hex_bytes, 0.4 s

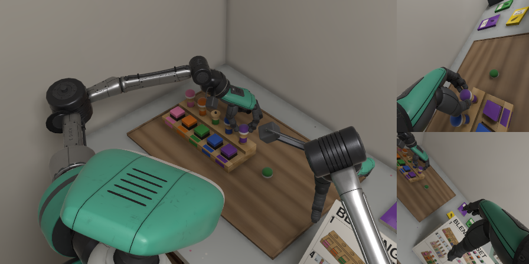R 210 649 543, 0 100 -1, 52 0 85, 96, tips 15 -12 123, 21 106 124, 4 106 125, -13 107 122, -28 104 102. L 105 903 992, 5 100 1, -100 6 -7, 23, tips 15 -28 124, 24 -65 125, 6 -67 125, -10 -43 56, -22 -41 51. Base. Camera 1009, -1 68 73, 100 2 0

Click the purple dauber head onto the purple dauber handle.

8008008008008008000008008008008008008008008008008008008008008008008027FE7F5800800800E9A80082380A8047ED8058027DD80A800800800800800800800800800
